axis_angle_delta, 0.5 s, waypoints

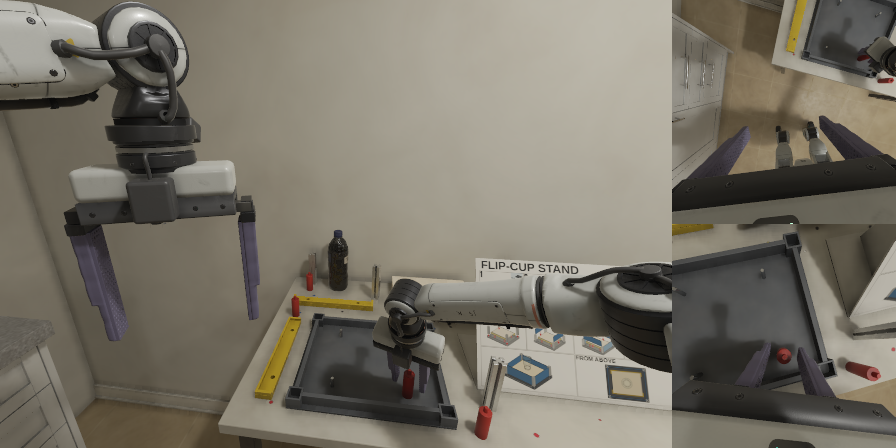R 616 -309 847, 22 -22 -95, -70 -71 0, 50. L 476 64 1182, 0 0 -100, 0 -100 0, 128. Base. Head -15 19. Camera 160 -24 1387, 91 -24 -33, -25 -97 0

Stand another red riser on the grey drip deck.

right position: -3.7 -3.4 7.1; rotation: -0.44 -0.35 -0.83 13.4
left position: 0.0 0.0 0.0
